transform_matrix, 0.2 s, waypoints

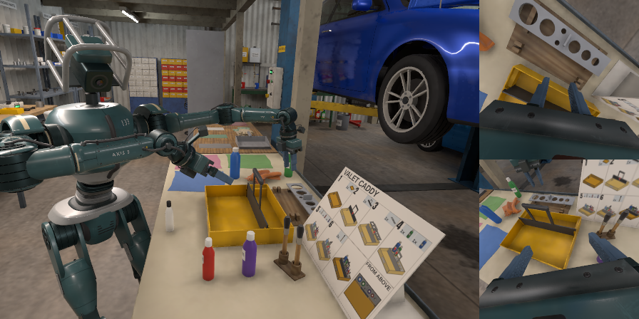R 469 149 270, 18 79 -58, 98 -22 0, 110. L 485 566 196, 9 13 -99, 92 -39 3, 38. Base. Camera 1032 -444 588, -60 74 -31, 77 64 4
right matrix: 0.124 0.976 0.178 0.469 0.567 -0.217 0.795 0.149 0.814 0.003 -0.580 0.270; gripper: 0.110
left matrix: 0.381 0.920 0.091 0.485 0.912 -0.390 0.126 0.566 0.152 0.035 -0.988 0.196; gripper: 0.038
base: 0.000 0.000 0.000

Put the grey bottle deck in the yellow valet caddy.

right matrix: 0.123 0.976 0.178 0.469 0.567 -0.216 0.795 0.149 0.814 0.003 -0.581 0.270
left matrix: 0.507 0.854 0.116 0.495 0.842 -0.520 0.144 0.588 0.184 0.024 -0.983 0.183
